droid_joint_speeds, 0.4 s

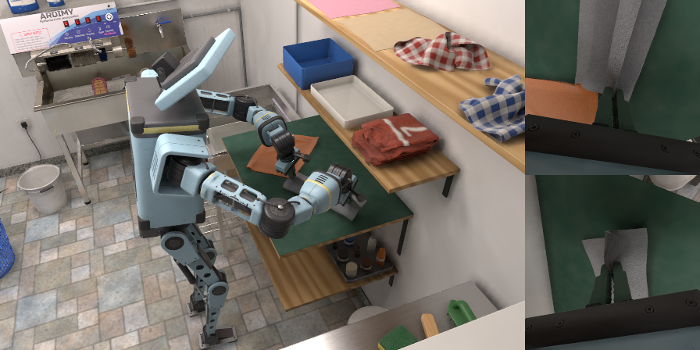R joints 77 49 -74 83 77 -60 -92, 589 -286 957, 37 26 -89, -73 -51 -46, 6. L joints 82 -5 -85 80 57 -100 26, 439 -75 958, 22 15 -96, -79 -55 -27, 4. Torso joints 509. Base. Camera -31 -1358 2092, 20 75 -64, 95 -30 -5

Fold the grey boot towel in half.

[-0.01, -0.27, -0.02, -0.35, -0.02, 0.04, -0.10, 0.94, -0.05, 0.07, -0.03, -0.15, -0.06, 0.15, -0.17, 1.00, 0.000, 0.000, 0.000, 0.000]
